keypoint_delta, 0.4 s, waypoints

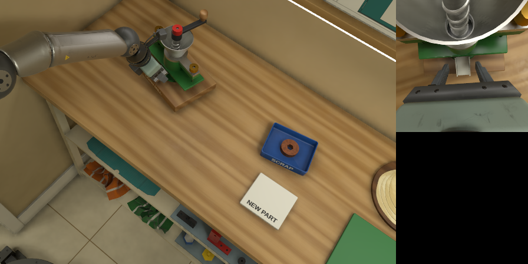R -35 976 760, 36 89 29, 62 0 -78, 64. Base. Camera 1052, 8 87 49, 100 -10 0

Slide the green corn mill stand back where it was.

R480443467488500504500500515
